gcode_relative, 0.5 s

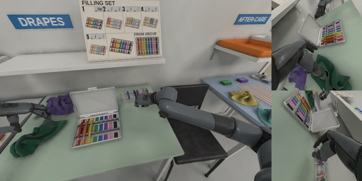R 570 -103 856, 49 3 -87, 25 95 17, 5, tips 17 32 124, 25 61 125, 6 44 75, -13 40 66. L 478 429 911, -1 -1 -100, -58 82 0, 94, tips 17 9 123, 29 -102 125, 6 -102 125, -18 -102 121. Base. Head -8 38. Camera 136 -12 1322, 78 -11 -62, -14 -99 0

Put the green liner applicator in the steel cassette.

T1 G91 G1 X83.3 Y-68.6 Z-5.2 A-0.4 B0.0 C0.6 S4.4
T2 G91 G1 X0.0 Y0.0 Z0.0 A0.0 B0.0 C0.0 S94.1
